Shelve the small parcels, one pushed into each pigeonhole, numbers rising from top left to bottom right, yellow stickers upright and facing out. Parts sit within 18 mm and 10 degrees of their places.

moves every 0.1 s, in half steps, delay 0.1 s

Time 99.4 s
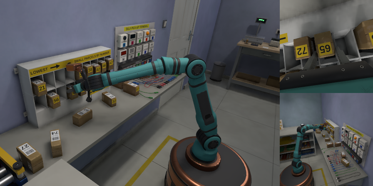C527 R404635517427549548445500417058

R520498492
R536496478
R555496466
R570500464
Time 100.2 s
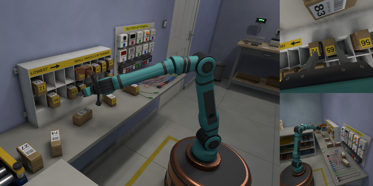C527 R424637512429551550442500418058

R605530560491516489500
R603532572491518489500
R597532581491516489500
R592534585492514490500
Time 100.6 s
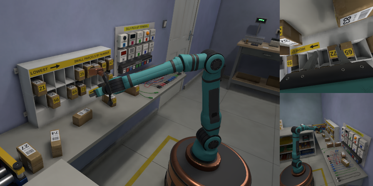C527 R442643523438557553435500424058

R587532589492512490500
R585530584492510490500
R582530577492508490500
R574528563494506492500
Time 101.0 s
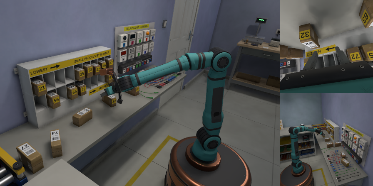C527 R456649538444563554430499429058

R560526546496504495500
R540518529
R523510514
hold
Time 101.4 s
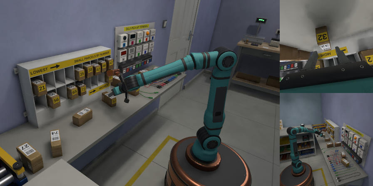C527 R464653544447565553429499430058

R503498501
hold
hold
R499516503500500500496
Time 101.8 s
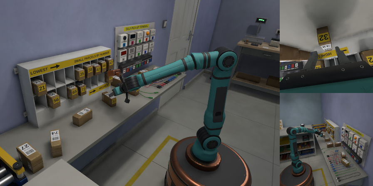C527 R465653544447566554429500430058

R498536505
R495556509500500500497
R493558509
R495552509500500500496
